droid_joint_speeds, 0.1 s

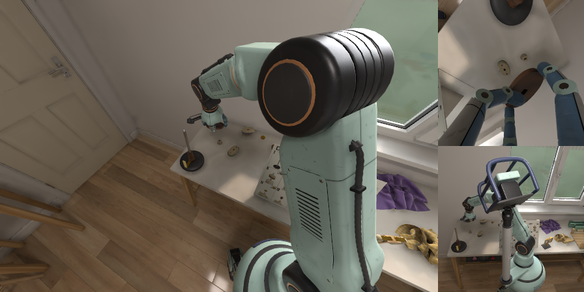R joints -22 25 93 -16 47 45, 538 174 293, 23 -9 -97, 95 -21 24, 66, tips 0 13 128, 49 25 154, -49 25 154. Torso joints 304. Base. Camera 45 202 790, 61 -6 -79, -10 -99 0

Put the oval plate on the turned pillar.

[-0.46, 0.19, -0.39, -0.23, 0.33, 1.00, 0.64, 0.000, 0.000, 0.000, 0.000, 0.000, 0.000, 0.000, 0.000, 0.000, 0.000, 0.000, 0.000, 0.00]
